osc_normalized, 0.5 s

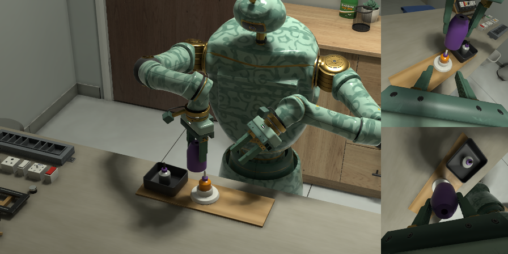R 619 -85 164, 0 0 -100, -69 -72 0, 56. L 555 25 133, 50 -65 -58, -80 -60 -1, 52. Camera 2053 340 1210, -80 -25 -54, -29 96 -1

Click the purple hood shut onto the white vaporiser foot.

[0.000, 0.123, -0.002, 0.000, 0.000, 0.000, 0.20, -0.003, 0.005, 0.004, 0.000, 0.000, 0.000, 0.05]
